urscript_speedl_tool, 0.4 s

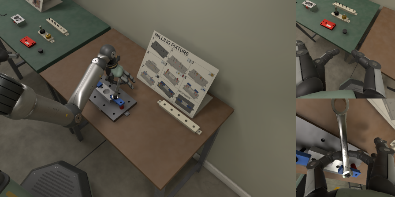R -160 1081 893, 14 99 -2, 98 -15 -13, 11, tips 0 -17 129, 23 78 145, 0 12 132, -23 78 145. L -741 983 1025, 20 64 74, 96 1 -26, 30, tips 0 24 145, 23 -101 131, 0 -23 146, -23 -100 132. Base. Camera 1158, 0 81 59, 100 0 0

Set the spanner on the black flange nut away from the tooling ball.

speedl(in_tool([-0.003, 0.025, 0.003, -0.02, -0.04, 0.27]), a=5) # right
rq_move(255) # right
set_thumb([0.000, 0.000, 0.000]) # right
set_index([0.000, 0.000, 0.000]) # right
set_middle([0.000, -0.001, -0.003]) # right
set_ring([0.000, 0.000, 0.000]) # right
speedl(in_tool([0.000, 0.000, 0.000, 0.00, 0.00, 0.00]), a=5) # left
rq_move(194) # left
set_thumb([0.000, 0.000, 0.000]) # left
set_index([0.000, 0.000, 0.000]) # left
set_middle([0.000, 0.000, 0.000]) # left
set_ring([0.000, 0.000, 0.000]) # left
set_base([0.000, 0.000, 0.000])
